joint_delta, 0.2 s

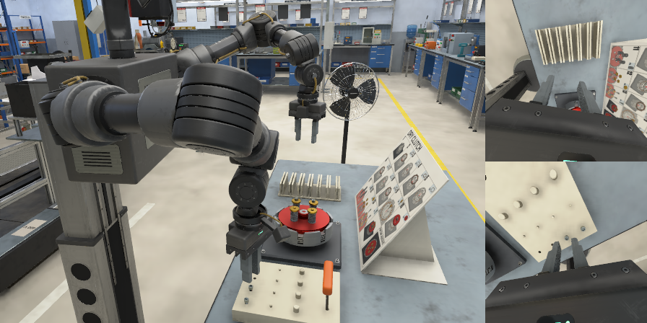R joints 102 34 -124 128 -62 -8 23, 403 -246 78, 0 0 -100, -41 -91 0, 22. L joints 119 34 -120 106 -71 19 43, 520 277 222, 0 0 -100, 90 -43 0, 46. Torso joints 816. Base. Camera 493 -869 575, -15 92 -36, 99 15 -2

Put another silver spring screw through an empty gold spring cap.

R474493482483519473426500 L499501500500501499500500 T501 B500500500
